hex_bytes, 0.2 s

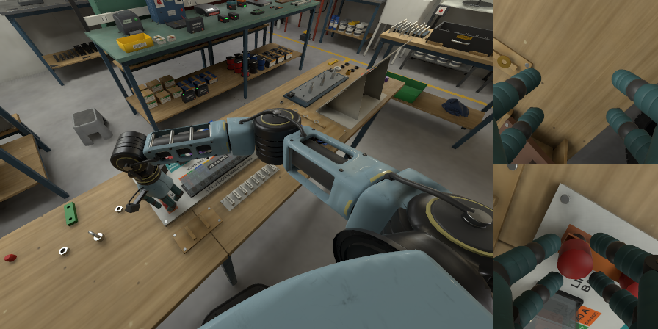R -241 513 268, 0 100 0, -96 0 29, 22, tips 18 -19 131, 19 19 132, -19 19 131, -19 -19 131. L -484 381 -17, 1 100 0, 99 -1 -15, 54, tips 18 36 131, 19 -35 131, -19 -36 131, -19 35 131. Base. Head -28 51. Camera 1449, 0 78 63, 100 0 0

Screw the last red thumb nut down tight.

8047F680A8037FF7F6CDF800800800800800800800800800800800800800800800800800800832800800800800800800800800800800800800800800800800800
